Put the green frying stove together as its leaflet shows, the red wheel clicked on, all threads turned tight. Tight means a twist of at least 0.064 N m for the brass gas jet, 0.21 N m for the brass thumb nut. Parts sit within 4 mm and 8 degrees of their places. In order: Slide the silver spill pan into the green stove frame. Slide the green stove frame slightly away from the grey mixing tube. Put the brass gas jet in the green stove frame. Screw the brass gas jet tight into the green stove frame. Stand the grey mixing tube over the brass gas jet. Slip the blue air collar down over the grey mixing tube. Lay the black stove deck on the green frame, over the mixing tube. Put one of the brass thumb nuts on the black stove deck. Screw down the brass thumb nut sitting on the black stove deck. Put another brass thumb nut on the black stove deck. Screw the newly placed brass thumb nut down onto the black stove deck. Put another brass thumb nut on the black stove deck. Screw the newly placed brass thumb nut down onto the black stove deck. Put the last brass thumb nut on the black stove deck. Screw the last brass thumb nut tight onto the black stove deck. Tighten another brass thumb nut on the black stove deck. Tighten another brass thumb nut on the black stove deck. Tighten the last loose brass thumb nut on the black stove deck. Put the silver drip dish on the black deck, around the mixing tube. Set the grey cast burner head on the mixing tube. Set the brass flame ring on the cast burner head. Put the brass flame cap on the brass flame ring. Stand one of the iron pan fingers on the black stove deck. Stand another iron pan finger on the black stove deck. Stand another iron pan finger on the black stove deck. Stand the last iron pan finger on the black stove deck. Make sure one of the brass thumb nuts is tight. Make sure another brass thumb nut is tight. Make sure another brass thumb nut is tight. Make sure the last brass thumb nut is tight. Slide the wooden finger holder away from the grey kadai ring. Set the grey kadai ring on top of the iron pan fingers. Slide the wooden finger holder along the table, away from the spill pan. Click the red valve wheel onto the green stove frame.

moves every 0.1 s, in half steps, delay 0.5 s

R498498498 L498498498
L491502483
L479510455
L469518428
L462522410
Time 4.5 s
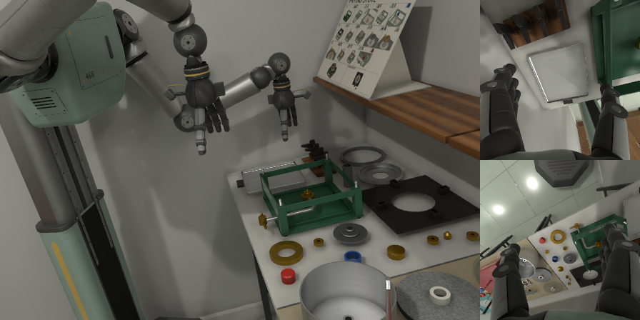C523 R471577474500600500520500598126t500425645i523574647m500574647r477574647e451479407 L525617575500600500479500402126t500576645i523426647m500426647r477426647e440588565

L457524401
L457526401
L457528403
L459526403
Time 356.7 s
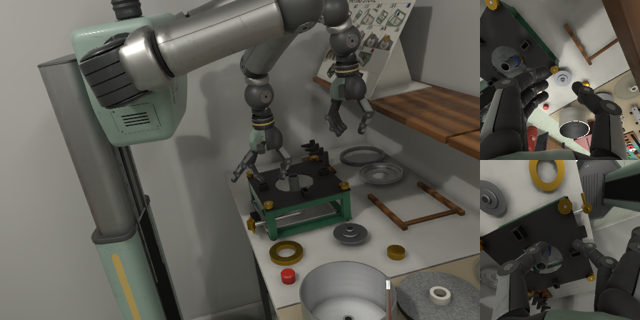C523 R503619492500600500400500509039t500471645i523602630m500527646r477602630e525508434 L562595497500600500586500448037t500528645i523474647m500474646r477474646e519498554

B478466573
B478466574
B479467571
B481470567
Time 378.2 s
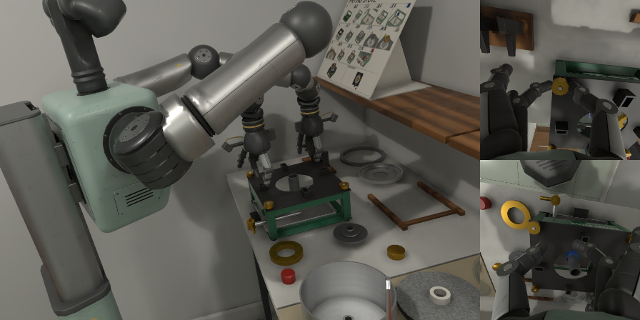C523 R497620493500600500459500591038t500471644i523602629m500527646r477600631e528520432 L543633546500600500517500401021t500520644i523422645m500482646r477422645e467539529

L496498500500516500500
L494498500500532500500
L494498500500538500500
L496498500500536500500
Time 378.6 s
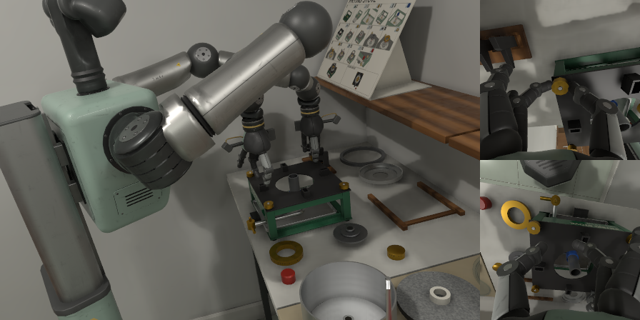C523 R497620493500600500459500591038t500471644i523602629m500527646r477600631e528520432 L543633546500600500495500400021t500520644i523422645m500482646r477422645e467538529

L496498500500522500500
L496498500500508500500
hold
hold
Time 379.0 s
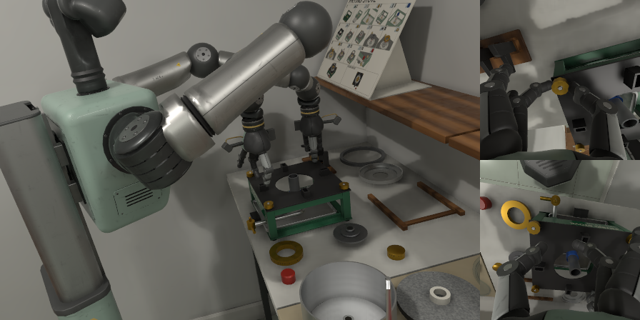C523 R497620493500600500459500591038t500471644i523602629m500527646r477600631e528520432 L543633546500600500480500402021t500520644i523422645m500482646r477422645e467538529

Lt500483493m500526488
Lt500494498m500509497
Lt500501500m500500501
Lm500499500
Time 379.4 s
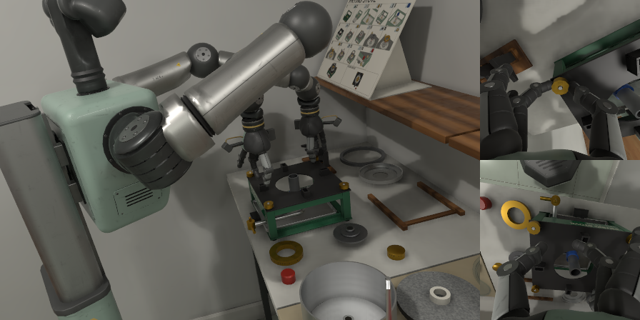C523 R497620493500600500459500591038t500471644i523602629m500527646r477600631e528520432 L543633546500600500467500406021t500520644i523422645m500482646r477422645e467538529

hold
Lt500500499m500499499
Lt500502500m500497500
Lt500504500m500496500
L496498498t500504500
Lt500504500m500498500
Lt500502500
Li500490495m500499500r500490495
Li500484491m500498500r500486492
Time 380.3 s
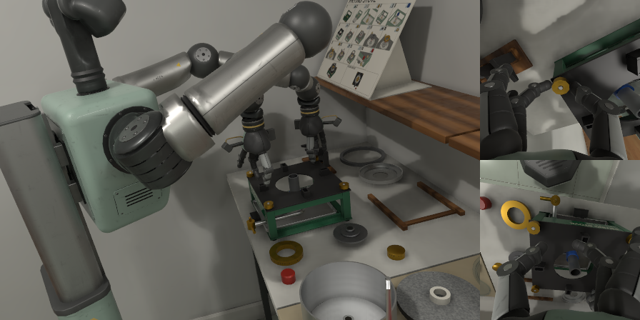C523 R497620493500600500459500591038t500471644i523602629m500527646r477600631e528520432 L543633546500600500467500406028t500524644i523422645m500478646r477422645e467538529

Li500483490r500486492
L496498498500494498500i500486490r500487492
L496498498500466498500i500490493r500490493
L496498500500434500500i500493495r500491493
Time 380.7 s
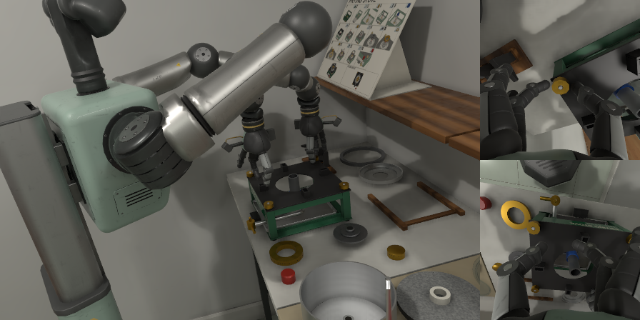C523 R497620493500600500459500591038t500471644i523602629m500527646r477600631e528520432 L543633546500600500467500406033t500527644i523421644m500476646r477421644e467538529

L496498500500420500500t500500501i500496497
L496498500500424500500i500498498e509536489
L496500500500452500500r500498498
hold
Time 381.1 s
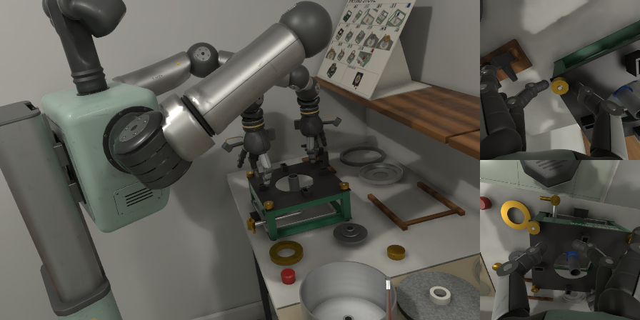C523 R497620493500600500459500591038t500471644i523602629m500527646r477600631e528520432 L543633546500600500477500403035t500527644i523402633m500475646r477403634e467538529

Lr500499499
hold
Lt500498500m500501500
Lt500495500m500504500
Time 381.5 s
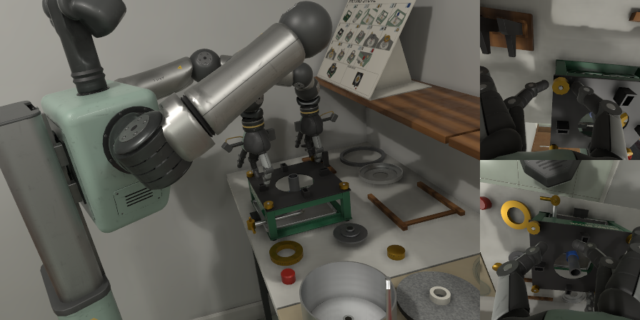C523 R497620493500600500459500591038t500471644i523602629m500527646r477600631e528520432 L543633546500600500528499404035t500527645i523398630m500475646r477399630e468543529

Lt500491500m500508500
Lt500489500m500511500
Lt500496500m500502500
Lt500493497i500502502m500510496r500502502
L494500500t500485493i500506505m500523489r500505504
Lt500477489m500534482r500506505
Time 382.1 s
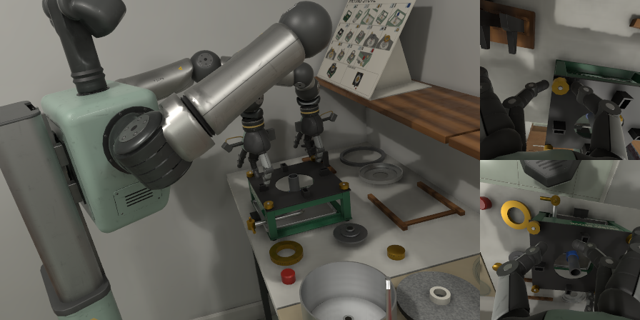C523 R497620493500600500459500591038t500471644i523602629m500527646r477600631e528520432 L543633546500600500528500404031t500525645i523398629m500476646r477398629e468544529

Li500506505m500532483r500506505
Lt500477490i500506505m500533483r500506505
Li500506505r500507505
L494498500502510500500i500507505r500507505
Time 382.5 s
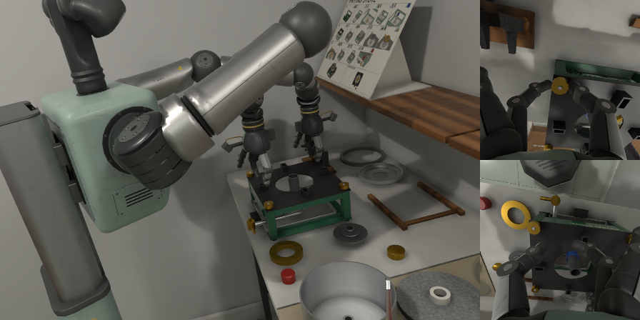C523 R497620493500600500459500591038t500471644i523602629m500527646r477600631e528520432 L543633546500600500528500404024t500521645i523398629m500480647r477398629e468544529

L494498500502518500500r500507504
L494498500500512500500r500507504
Li500503502r500507504
Li500504502r500507504
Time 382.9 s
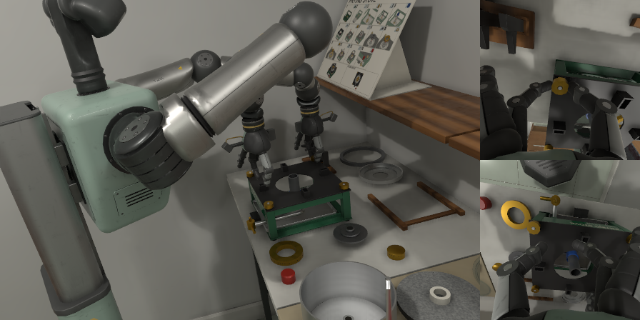C523 R497620493500600500459500591038t500471644i523602629m500527646r477600631e528520432 L543633546500600500528500404020t500520644i523405636m500482645r477405636e468543529

Lr500507504
L496498500500502500500
L496498500500518500500i500504502
L496498500500530500500
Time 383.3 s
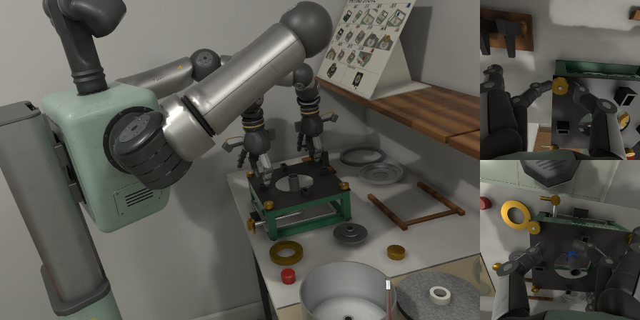C523 R497620493500600500459500591038t500471644i523602629m500527646r477600631e528520432 L543633546500600500520500402020t500520644i523411640m500482645r477414641e468543529

L494498500500522500500i500504502r500501500
hold
Li500503501r500501500
hold
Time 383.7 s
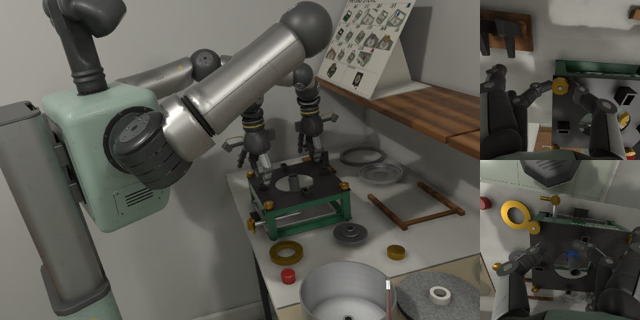C523 R497620493500600500459500591038t500471644i523602629m500527646r477600631e528520432 L543633546500600500518500402020t500520644i523415642m500482645r477421645e468542529

L496498500500504500500i500503501
L496498500500518500500
L496498500502530500500
L496498500500538500500
